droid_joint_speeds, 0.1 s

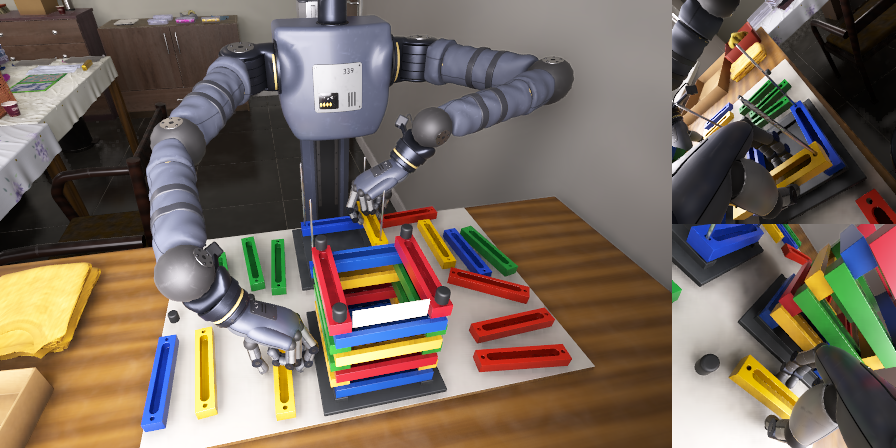R joints 81 26 -88 36 124 -68 -93, 706 -213 26, 21 -1 -98, 2 100 0, 41, tips 15 19 124, 24 75 126, 6 75 125, -10 40 66, -22 39 59. L joints 93 36 -98 112 100 -46 -19, 433 2 89, 2 -2 -100, -1 100 -2, 22, tips 15 -28 124, 24 -65 126, 6 -65 125, -10 -43 56, -22 -41 51. Torso joints 648. Base. Camera 1057 -193 564, -78 15 -61, 20 98 0

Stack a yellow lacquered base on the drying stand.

[0.01, 0.00, 0.00, -0.01, 0.00, -0.01, 0.01, 0.57, 0.000, 0.000, 0.000, 0.000, 0.000, 0.000, 0.000, 0.000, 0.000, 0.000, 0.000, 0.000, 0.000, 0.000, 0.000, -0.04, -0.01, -0.16, -0.02, -0.07, 0.16, -0.04, 0.92, 0.000, 0.000, 0.000, 0.000, 0.000, 0.000, 0.000, 0.000, 0.000, 0.000, 0.000, 0.000, 0.000, 0.000, 0.000, -0.010, 0.000, 0.000, 0.00]
